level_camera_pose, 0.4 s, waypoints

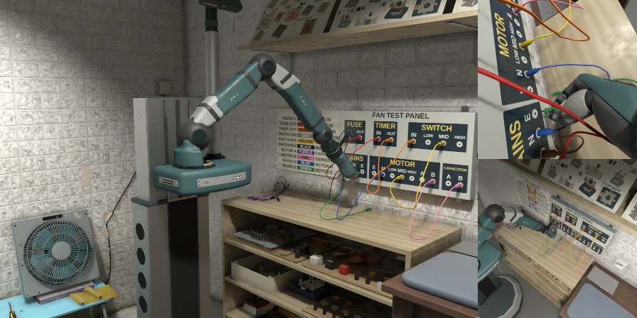R 469 298 1716, 55 39 73, 21 79 -58, 1, tips 16 35 124, 16 56 125, 7 45 63. Base. Camera 457, 0 14 99, 100 1 0
R617575679555539573521579442001t500500500i500500500m500500500 B500500500

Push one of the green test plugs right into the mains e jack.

R617574680555539574521579442000t499506498i501494498m500500501
